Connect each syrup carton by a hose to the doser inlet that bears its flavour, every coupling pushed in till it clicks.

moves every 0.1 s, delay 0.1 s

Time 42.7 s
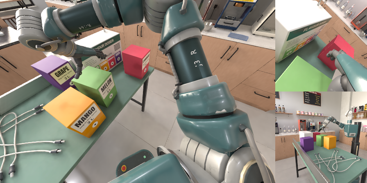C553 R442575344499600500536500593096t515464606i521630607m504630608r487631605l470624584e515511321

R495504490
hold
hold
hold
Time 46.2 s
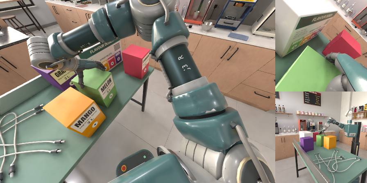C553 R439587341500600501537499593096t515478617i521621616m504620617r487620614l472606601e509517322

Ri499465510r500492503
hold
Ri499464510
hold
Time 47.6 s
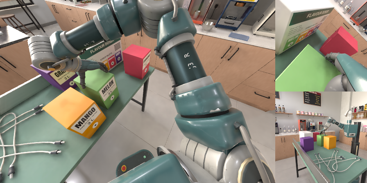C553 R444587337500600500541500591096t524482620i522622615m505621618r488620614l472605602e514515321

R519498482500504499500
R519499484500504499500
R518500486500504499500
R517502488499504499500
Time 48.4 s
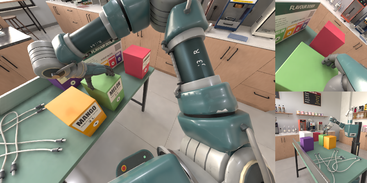C552 R454584331501600505547495588092t523501625i522606622m505610620r488612617l472605602e518511323

R507518503t495537500i498477505m499487505l500495503
Rt494520502i499490502m499495501r499506497l499503498
Rt495489497i499514493m499512494r500511493l499515490
Rt494470485i499528483m498523487r500514490l498522481
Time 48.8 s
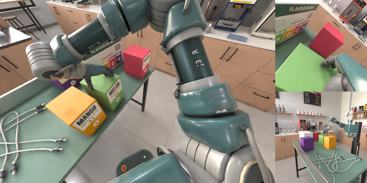C552 R453584331502600507548493588091t523497626i522600626m506606623r488613617l472602604e517511323

Rt492466480i498527483m499523487r500511492l498518484
Rt494472478i498521483m499516489r500509493l499510490
Rt497490489i499512487m500509493
Rt500499498i500504497m500503498l499504495
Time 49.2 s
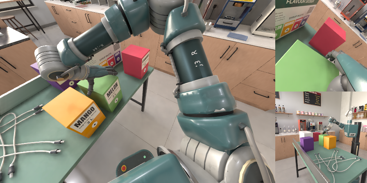C553 R455588331502600502548497587096t515465608i521628608m504629609r488627607l470620589e517513322

Ri500498502m500499501l499503496
Ri500496505
hold
hold
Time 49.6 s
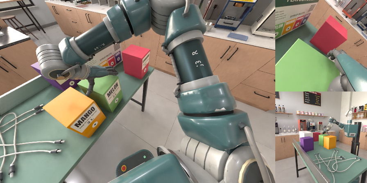C553 R455588330501600500549500587096t515464606i521631606m504631608r488630604l470623586e518513323

hold
hold
R499500498
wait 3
R499494499
R499485499500499501500e504491496
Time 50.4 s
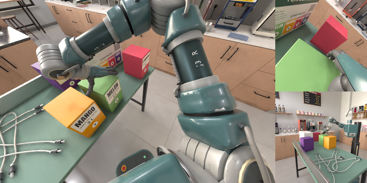C553 R455588330501600500549500587096t515464606i521630607m504631608r488630604l470623586e518513323

R500474499
R500467498
R500471499
R499479499
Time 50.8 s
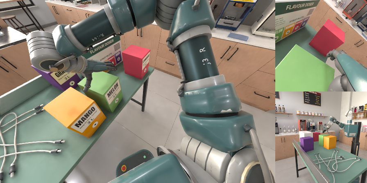C553 R455579330499600500548500588096t515464606i521630607m504631608r488630604l470623586e521509321

R499489499
hold
hold
hold
R494507501501499499500
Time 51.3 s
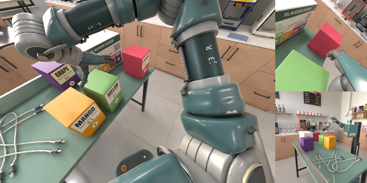C553 R455574330500600500548501588096t515464606i521630607m504631608r488630604l470623586e522507320

R489514504501497499500
R486521505500496500500
R486522505500496500500
R491520503500497500500
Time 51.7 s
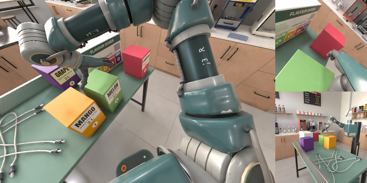C553 R451579332500600500545500589096t515464606i521630607m504631608r488630604l470623586e519510321

R496517500
R500513499
R500510498
hold
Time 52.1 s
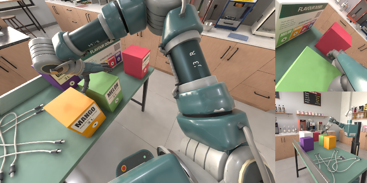C553 R449586333500600500543500590096t515464606i521630607m504631608r488630604l470623586e516514322

R499502499
hold
Rt500505505i500494505m500494505r500495505l502494506
Rt500511510i500488510m500489510r500489509l502489511
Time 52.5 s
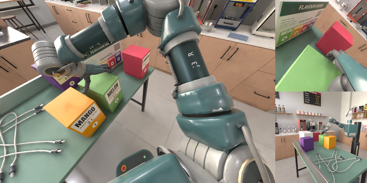C553 R449588333500600500543500590096t515464606i521630607m504630608r488630605l470623586e516514323

Rt500512510i500488510m500488510r500488510l501488511
Rt500510507i500493506m500491507r500488509l500488509
Rt500507504i500502498m500502497r500502498l500490507
Rt500507504i500492504m500495501r500497501l500501499
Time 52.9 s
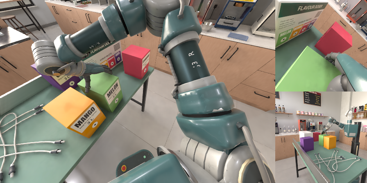C553 R449587334500600501543499590096t515475616i521622615m504621617r488621614l472608600e515514322

Rt500516506i500481508m500489503r500493503
Rt502534509i500469511m500481506r500491504
R499501496t503542508i499467510m500480505r500490504
Rt503543509i499465510m500478506l500499501
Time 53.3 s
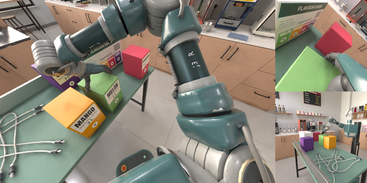C553 R449587334501600501543499590096t516478618i521620616m504620617r488620613l472610598e515514322

Rt502546508l500497503
Rt502545507
Rt501545507
R498504496t500522506i500483507m500489503r500496502l500500499
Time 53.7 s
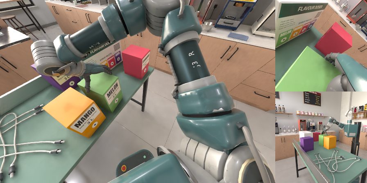C553 R449587334501600501542499591096t516480619i521621616m504620618r488621613l472607600e515514322

R499505496t500499500i500499500m500499500r500499500l500503498
R499506496t500498499i500500499m500500499r500500499l500504497
Rt498497498i500500499m500500499r500501499
Rt499516505i500484508m500490503r500497501l500501499
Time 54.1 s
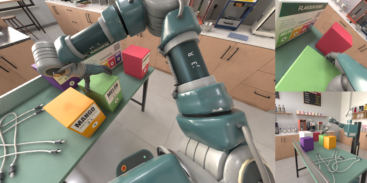C553 R449588334500600501542499591096t516479618i521624613m504623616r488623611l472608600e515514323

Rt501537508i500474511m500484505r500495502
R499502497t503554505i499465511m500479505r500492503
hold
Rt502552505r500494503
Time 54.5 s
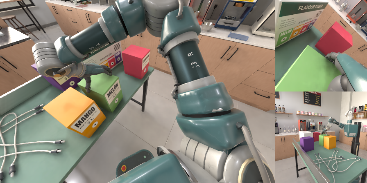C553 R449588334500600501543499590096t515481618i521622614m504622617r488622611l473606601e515514323

Rt503551505
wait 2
R499501497t503551504r500493503
R500499497
R502497496500501500500
R505495494500503500500
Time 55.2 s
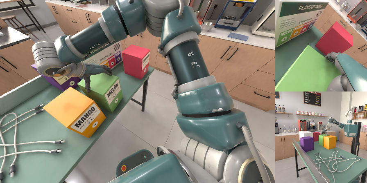C553 R449588333500600501542499591096t516482619i521623614m504622617r487623611l473606601e516514323

R511495491500505500500
R516495488500506499500
R519495486500507499500t498550503m498479505r499492504
R519495485500507499500
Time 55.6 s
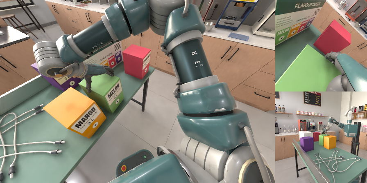C553 R453587331500600500546500589096t521483620i523623614m506622617r489622611l473606601e519513322

R518496484500507500500t496551503i499465511m499480505r499494503e507494498
R518497485500506499500
R519498486500506499500
R519499487500506499500
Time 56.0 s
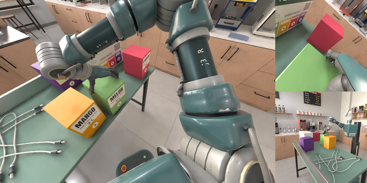C553 R459586327500600500553500585096t524483620i523623614m506622617r489622612l473607601e522511321

R516498490500506499500
R513500491t493552503r500494503
R508503493500503499500
R505506495
